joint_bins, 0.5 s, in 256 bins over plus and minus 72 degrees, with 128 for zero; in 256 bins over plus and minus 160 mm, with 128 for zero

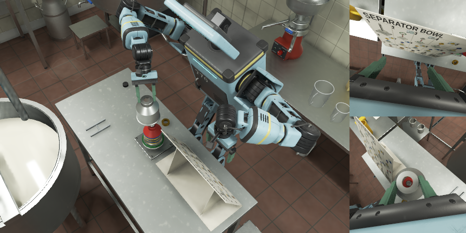R joints 143 34 -103 111 -70 53 16, 461 -22 338, 28 50 -82, 86 -50 -1, 56. L joints 151 68 -106 113 114 -106 46, 380 360 333, 0 0 -100, 0 -100 0, 110. Torso joints 468. Base. Camera 933 771 1411, -38 -47 -79, -79 61 1

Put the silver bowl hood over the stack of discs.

128 124 127 130 124 125 134 97 128 128 128 128 128 128 128 255 128 128 128 128
